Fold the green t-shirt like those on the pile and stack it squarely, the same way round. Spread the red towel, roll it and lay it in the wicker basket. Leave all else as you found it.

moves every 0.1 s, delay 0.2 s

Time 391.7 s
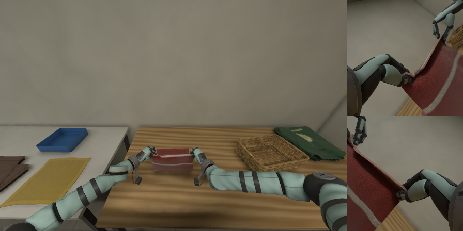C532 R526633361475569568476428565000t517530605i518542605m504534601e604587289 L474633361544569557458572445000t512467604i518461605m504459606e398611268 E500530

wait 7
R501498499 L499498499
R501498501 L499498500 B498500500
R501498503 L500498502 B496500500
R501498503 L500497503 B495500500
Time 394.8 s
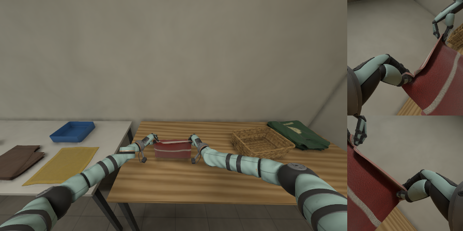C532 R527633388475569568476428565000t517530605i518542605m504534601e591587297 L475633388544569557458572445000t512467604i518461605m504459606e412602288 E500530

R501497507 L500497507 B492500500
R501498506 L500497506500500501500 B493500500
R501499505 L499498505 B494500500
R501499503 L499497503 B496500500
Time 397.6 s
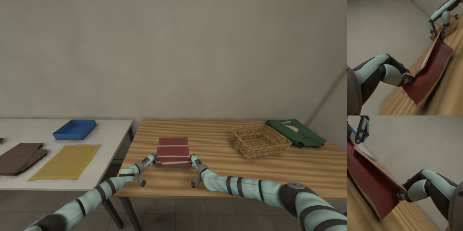C532 R527659368478576561474435572000t517530605i518542605m504534601e593600289 L475659368540576551453565440000t512467604i518461605m503459606e411616273 E500530

R501517480497500499500 L500517480498500501500
R501517479 L500517480498500502500
R501518479498500499500 L499516480498500502500
R501517480497500499500e499506495 L499515481498500502500
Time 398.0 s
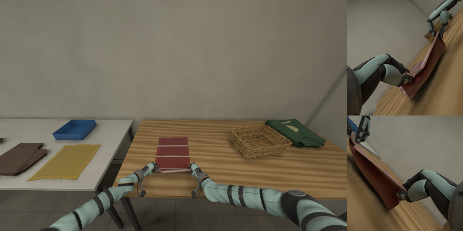C532 R527667360479579558473438574000t517530605i518542605m504534601e594604285 L475667360538578549452562438000t512467604i518461605m503459606e410620267 E500530

R501515482 L499515482498500502500
R501513485498500499500 L499513484
R501509488 L500508489499500501500
R501505492499500500500 L500504493499500501500
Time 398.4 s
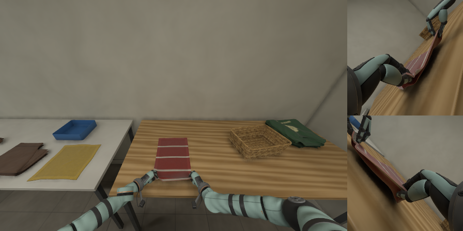C532 R527675352480581556472441576000t517530605i518542605m504534601e593608282 L475675352536581546451559436000t512467604i519461605m503459606e411624261 E500530

R501502496499500500500
L499499498
hold
hold
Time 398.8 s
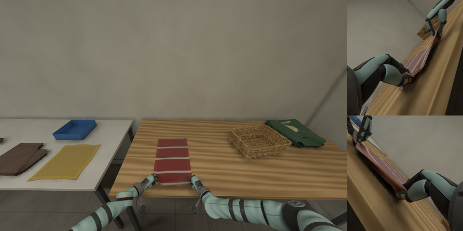C532 R527678349480582554472442577000t517530605i518542605m504534601e593610281 L475678349536582545450558435000t512467604i519461605m503459606e411625259 E500530

Rt501535481i496475486 Lt506466480
Rt499526488i498484492m500502500 Lt504475488i497514492m501507495
Rt497507497i499502499m499513503 Lt502495497i499496499m500493499
Rt496492500i500514500m499523504 Lt501510500i500488500m499486500
Rt496489500i500516500m499522504 Lt500514500i500484500m499487499
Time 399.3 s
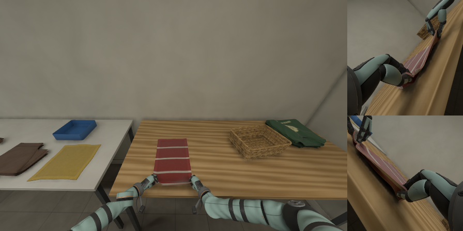C532 R527678349480582554472443577000t517531605i518542606m504535601e593609281 L475678348536582545450558435000t512467604i519460605m505458606e411625259 E500530

Rt496487501i500514499m500517502 Lt501514501i499483500m499489499
Rt499494500i500506499m500506500 Lt500507501i499491501m500495500
Ri500501500m500501500 Lt500501500i499498500
Ri500498500m500498500 Lt500499500i500501500
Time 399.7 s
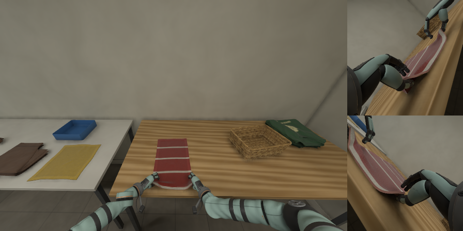C532 R527678349480582554472443577025t512521605i518559605m503559605e593609281 L475678348535582545450558435024t513479604i518442605m503443605e411625259 E500530

hold
Ri500499500
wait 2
R501498498 L499498498
R502498495 L497498496
R504499492 L494498492
R505499489 L492498489
